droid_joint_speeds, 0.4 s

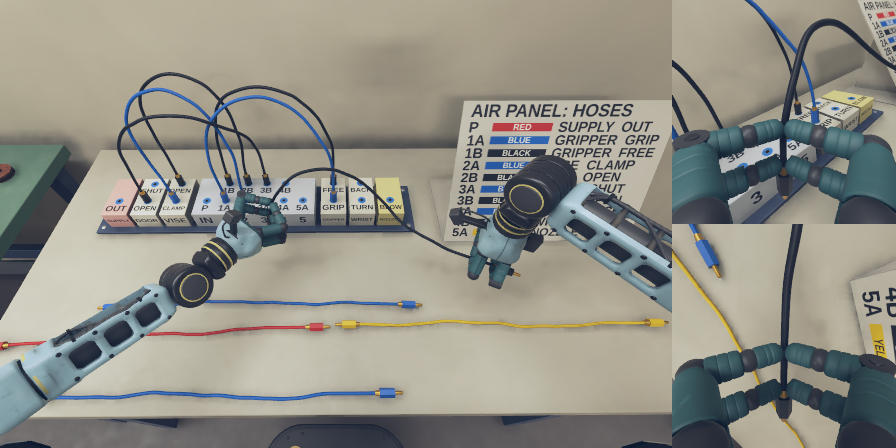R joints 34 57 -47 110 62 -92 64, 426 -273 87, 0 0 -100, 92 -40 0, 0, tips 19 -8 109, 19 9 109, -19 9 109, -19 -10 109. L joints 10 46 -46 102 75 11 44, 540 120 127, 82 -56 -9, -57 -80 -19, 0, tips 19 8 109, 19 -8 109, -19 -9 109, -19 9 109. Torso joints 752. Base. Head 0 54. Camera 126 0 642, 58 0 -81, 0 -100 0

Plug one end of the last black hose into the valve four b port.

[0.10, -0.39, -0.19, 0.00, -0.22, -0.14, 0.54, 1.00, 0.000, 0.008, -0.005, 0.000, -0.010, -0.008, 0.000, -0.010, -0.008, 0.000, 0.010, -0.008, -0.28, -0.88, 0.59, -0.14, 0.90, 0.05, -1.40, 1.00, 0.000, 0.000, 0.000, 0.000, 0.000, 0.000, 0.000, 0.000, 0.000, 0.000, 0.000, 0.000, 0.002, 0.000, 0.000, 0.000, 0.00, 0.00]
